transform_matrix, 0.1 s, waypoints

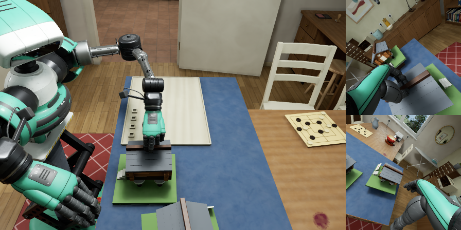R 378 -462 400, 0 0 -100, 100 0 0, 96, tips 15 -12 123, 21 106 124, 4 106 125, -13 107 122, -28 104 102. L 467 -84 198, -2 0 -100, -19 98 0, 9, tips 16 -35 124, 23 -59 126, 7 -59 125, -11 -43 56, -22 -42 51. Base. Camera 621 -741 915, -8 76 -64, 99 13 3
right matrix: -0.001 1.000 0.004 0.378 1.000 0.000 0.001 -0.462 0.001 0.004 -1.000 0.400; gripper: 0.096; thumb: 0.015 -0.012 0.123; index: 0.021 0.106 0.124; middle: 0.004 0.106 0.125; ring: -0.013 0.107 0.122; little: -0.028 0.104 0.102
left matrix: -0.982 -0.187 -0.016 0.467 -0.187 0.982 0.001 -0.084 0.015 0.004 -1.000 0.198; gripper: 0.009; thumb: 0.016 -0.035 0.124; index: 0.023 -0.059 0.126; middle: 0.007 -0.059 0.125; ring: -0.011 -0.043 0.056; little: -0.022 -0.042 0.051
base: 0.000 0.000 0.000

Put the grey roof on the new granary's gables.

right matrix: 0.000 1.000 0.000 0.378 1.000 0.000 0.001 -0.461 0.001 0.000 -1.000 0.401
left matrix: -0.979 -0.205 -0.009 0.468 -0.205 0.979 -0.003 -0.084 0.009 -0.001 -1.000 0.191; gripper: 0.000; thumb: 0.017 -0.054 0.118; index: 0.021 -0.048 0.122; middle: 0.006 -0.052 0.122; ring: -0.010 -0.043 0.056; little: -0.021 -0.040 0.053
base: 0.000 -0.001 0.000
